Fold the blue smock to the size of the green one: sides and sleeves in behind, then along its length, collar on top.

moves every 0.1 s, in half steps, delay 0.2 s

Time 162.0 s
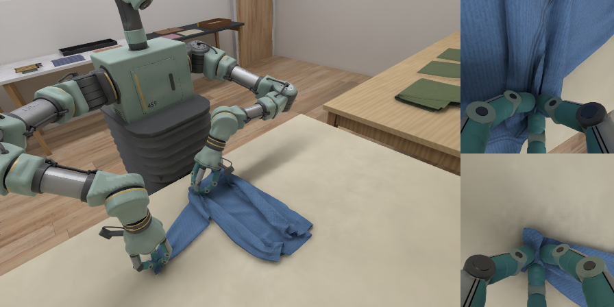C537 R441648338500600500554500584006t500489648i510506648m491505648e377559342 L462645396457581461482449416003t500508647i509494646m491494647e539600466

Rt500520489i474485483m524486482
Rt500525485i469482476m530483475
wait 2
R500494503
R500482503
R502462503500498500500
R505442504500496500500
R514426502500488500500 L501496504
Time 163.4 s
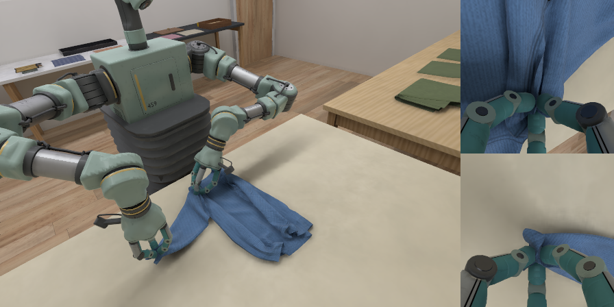C537 R446634338500600500544500590003t500491647i509506648m492504648e378552343 L462644396457581461482449416003t500508647i509494646m491494647e540600467

R589450507500458500500e584482511
R588460513497458500500e585488513 L501496504
R583468517496458498500e583496512 L501496504
R581476520496458498500
R581478523495458496500
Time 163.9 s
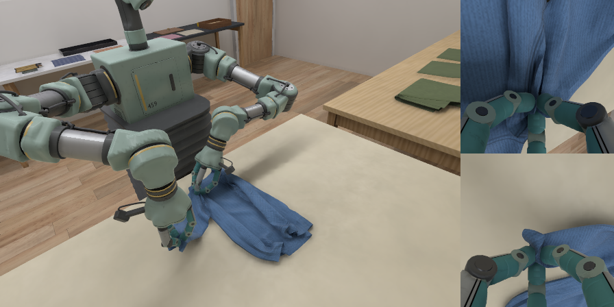C537 R462624338500600500518500598003t500491647i509506648m492504648e392547345 L463644396457581461482449416003t500508647i509494646m491494647e540600467

R582482525495458496500 L501498504
R583482527493458497500
R583484527493458497500
R583486529493458497500
R581488530495458496500 L502496503
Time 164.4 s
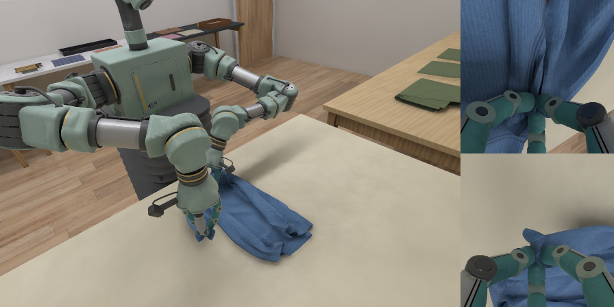C537 R478620342502600497490503599003t500491647i508506648m492504648e406548348 L463644396457581461482449416003t500508647i509494646m491494647e540600467

R579490532495458496500
R577490531495458496500
R571494533495458496500
R567496535495460496500e564518528 L500498503
R563500536495458496500e559520527
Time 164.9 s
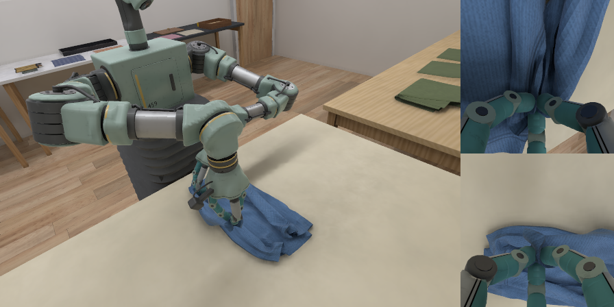C537 R494619347505600494462507592003t500491647i508506648m492504648e419550352 L464644396457581461482449416003t500508647i509494646m491494647e540600468

R560502538496458495500e556520526 L500498503
R555506542496458495500
R552508544498458497500 L500496503
R550512545498458497500 L500496503
R548512547498458497500
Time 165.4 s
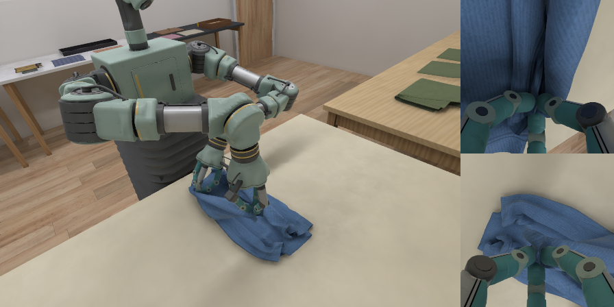C537 R506619354509599494439510578003t500491647i508506648m492504648e429553356 L464644397457581461482449416003t500508647i509494646m491494647e540600468

R548516549498458494500 L500498503
R549518551498458494500 L500498503
R550520555498460494500 L500498503
R550524560497460492500 L500498503
R551530567497460492500
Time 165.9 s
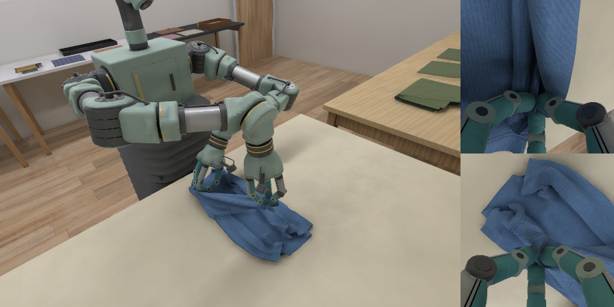C537 R516623363513599495420513558003t500491647i508507647m492504648e437558361 L464644397457581460482449416003t500508647i509494646m491494647e541600468

R549536571497460490500e542536531 L500496503
R543534570499464491500e537534530
R534532562499468491500
R524522547498476494500 L497498502
R516516533499484496500
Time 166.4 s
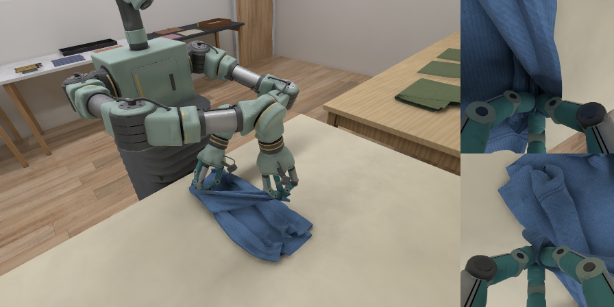C537 R526629375518598498408518535003t500491647i507507647m491504648e445564366 L465644397457581460482449416003t500508647i509494646m491494647e541600468

R508508519
hold
hold
R500496503499500498500
hold
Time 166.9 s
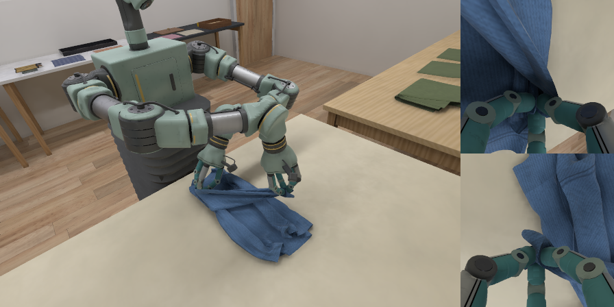C537 R529632380520598499406520527003t500491647i507507647m491504648e447568368 L465644397457581460482449416003t500508647i509494646m491494647e541600469

hold
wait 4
R497498500
R495498496500502500500
R495498489500506500500
R491496477500512500500
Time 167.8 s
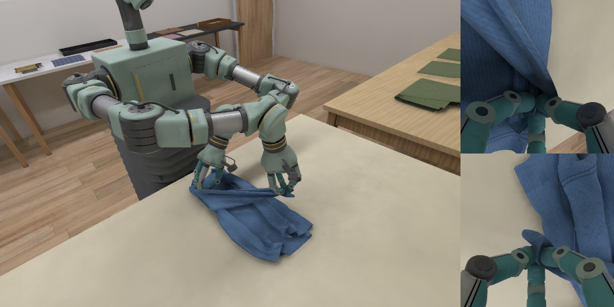C537 R529632380521598499406520527003t500491647i507507647m491504648e448568369 L465644397457581460482449416003t500508647i509494646m491494647e541600469

R489496464500518503500
R484498450500524503500
R481500442498530504500
R478502435498532504500
R475502431498534504500
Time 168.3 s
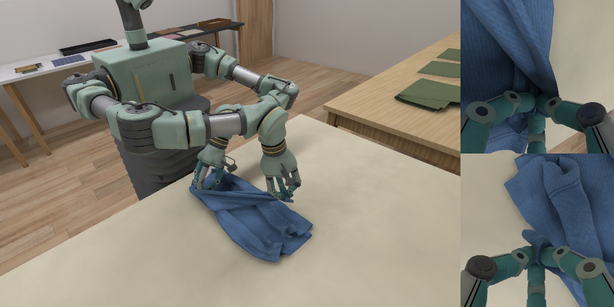C537 R528633375519598497408519535003t500491647i507507647m491504648e447568368 L465644397457581460482449416003t500508647i509494646m491494647e541600469

R473504431498534504500
R470508428499532506500
R466520426497532507500
R467532427499530508500
R471544439497526507500
